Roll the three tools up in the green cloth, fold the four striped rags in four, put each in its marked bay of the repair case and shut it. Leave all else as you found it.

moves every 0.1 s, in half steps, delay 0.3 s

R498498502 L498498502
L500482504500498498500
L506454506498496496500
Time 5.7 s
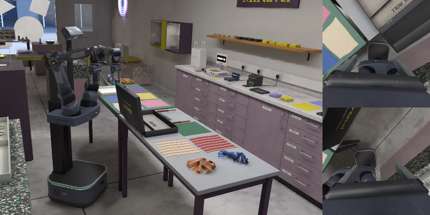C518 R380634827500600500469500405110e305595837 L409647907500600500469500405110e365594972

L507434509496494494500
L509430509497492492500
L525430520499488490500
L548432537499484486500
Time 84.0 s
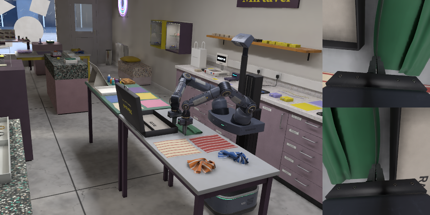C518 R536729857500600500410500457002e560643926 L554729816500600500590500543002e622632802

hold
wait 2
R506490502500500502500 L506490502498500500500
R510478505500500504500 L510478505498500502500
R514464507498500506500 L516464507498500506500
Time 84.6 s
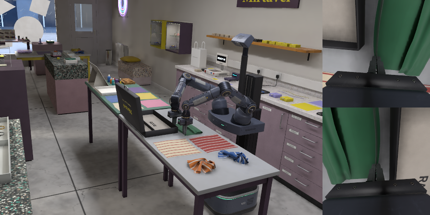C518 R536729857500600500410500457002e560643927 L554729816500600500590500543002e622632802

R519456509498500506500 L519458509498500506500
R523456512498500506500 L523456512497500508500
R527460514498500506500 L525462512495500508500
R533464516495500508500 L529464514495500508500
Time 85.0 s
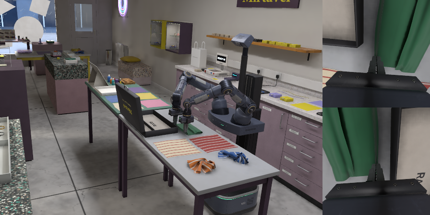C518 R537725858498600499410497457002e562639928 L556725816498600499590502543002e625629803

R535468518495500508500e518468529 L533468516498500506500
R539474519495500508500e518472527 L537472519498500506500
R541480519498500506500 L539478519495500508500
R541484519498500506500 L541484519495500508500
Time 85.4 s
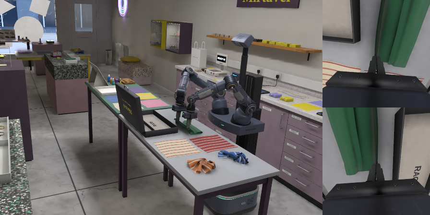C518 R543717860493600497410492457002e566631933 L561717819492600496590508543002e632620804

R543490521495500508500 L543490519498500506500
R543496521495500508500 L543496519498500506500e528480502
R545500521497500508500 L543500521495500508500
R543506521497500508500 L541506521495500508500
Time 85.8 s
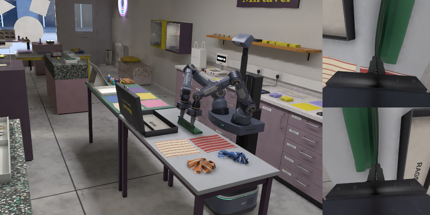C518 R551712864488599494411486458002e570624939 L569713823487599494589514542002e640613806

R543512521495500508500 L541510519497500508500
R541516521495500508500 L541514519497500510500
R541518519495500508500e512490503 L541518519495500510500
R539522519495500510500e506494498 L537520519493500510500
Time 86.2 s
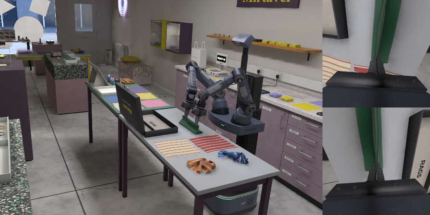C518 R561713869481598491412479458002e575618942 L578713827481598491588521542002e646608808

R535524516495500510500 L533524516495500508500
R531524514495500508500 L531524514495500508500
R525522512497500508500 L525522512497500508500
R521520511498500506500 L519516509498500506500
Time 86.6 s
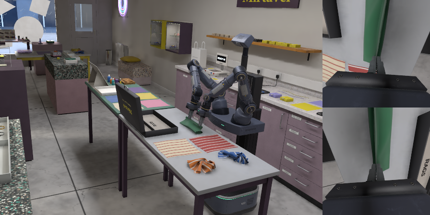C518 R569718873474596488413472459002e578615943 L586717831474596488587528541002e649605811

R518514507498500504500 L516514507498500504500
R510508505 L512508505
hold
hold
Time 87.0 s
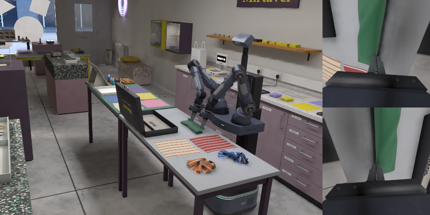C518 R574722875470594485415467460002e579614940 L591722833470594486585533540002e648603815

hold
R500498500502500496534 L500498500502500496534
R500496500505500492500 L500496500505500490500
R500496500507500488500 L500496498505500488500
R500496500507500488500 L502496500505500488500
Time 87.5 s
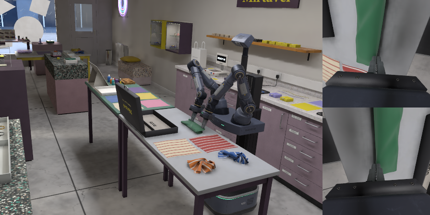C518 R575723875470594485415466460002e578615939 L592722833469594486585534540002e647603816

R500496500503500492500
L502498500502500498500
R502498502500500500500
L500498500500500500500
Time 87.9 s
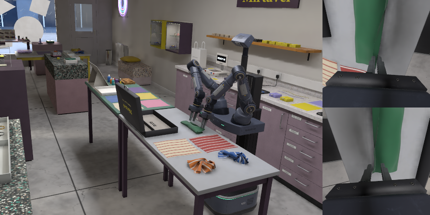C518 R574722875477597489413474459033e578616940 L592722833477597489587526541013e647604813

L500498502
hold
hold
hold
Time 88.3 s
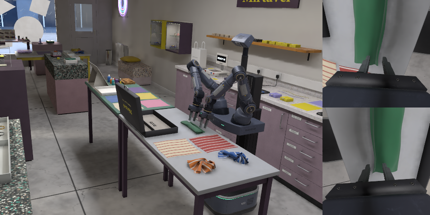C518 R574722875478597490412476459036e577616941 L592722833478597490588524541036e647605813

R506500496502500494500 L504500506502500494500
R511502491507500488500 L507502513505500488500
R515506487509500483500 L509506519509500483500
R519508487509500479500 L509508521511500479500
